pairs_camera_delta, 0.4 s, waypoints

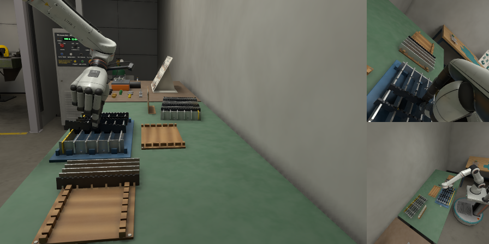R -305 1 946, -12 98 17, 5 18 -98, 0, tips 22 56 175, 24 76 178, 9 65 89, -14 61 79, -31 59 72. Base. Camera 344, 2 -96 -26

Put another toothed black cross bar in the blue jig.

position x=+0 y=+5 z=+0 rotation rx=+0.3 ry=+0.4 rz=-1.7 thumb thumb_x=+3 thumb_y=+14 thumb_z=-5 index index_x=+2 index_y=-14 index_z=-6 middle middle_x=+0 middle_y=+0 middle_z=+0 ring ring_x=+0 ring_y=+0 ring_z=+0 little little_x=+1 little_y=+0 little_z=+0 | base forward=+0 left=+0 turn_left=+0.0
